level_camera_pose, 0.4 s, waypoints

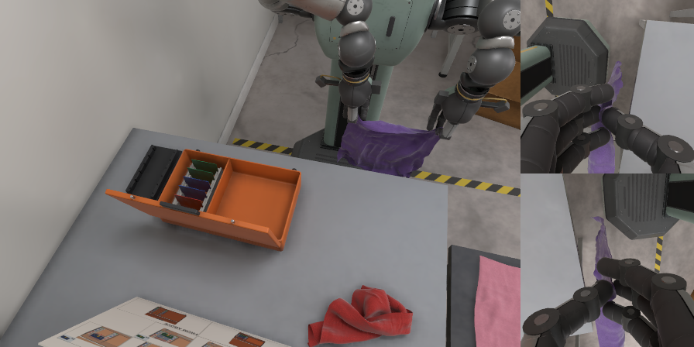R 188 713 648, 13 99 10, 29 -13 95, 0, tips 0 -4 143, 23 1 144, 0 12 148, -23 1 144. L 390 715 585, -4 99 15, -28 14 -95, 0, tips 0 4 142, 23 -4 144, 0 -11 147, -23 -3 144. Base. Camera 896, -7 83 55, 100 9 0
R547678412513599510529487595000t500500500i500500500m500500500r500500500 L598679396496599515472514405000t500500500i500500500m500500500r500500500 B500500500

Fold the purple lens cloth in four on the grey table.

R547687412514598511529486595000t500508496i500501500m500489496r500500499 L598687396497599517472515405000t500495498m500509497r500499500
